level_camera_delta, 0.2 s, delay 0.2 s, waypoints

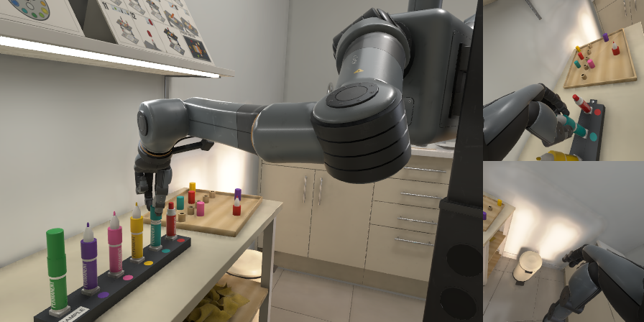R 446 76 1306, 0 100 0, -70 0 71, 96, tips 17 -13 122, 29 106 123, 6 107 125, -18 107 121. L -172 238 706, -2 100 2, 43 3 -90, 17, tips 17 -30 123, 25 -63 124, 6 -63 124, -14 -43 56. Base. Camera 358, 1 18 98, 100 -4 0

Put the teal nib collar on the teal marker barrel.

R500500501499499500500 L499500500500553499485t501487496i499508498m500505498r500500500 B500500500
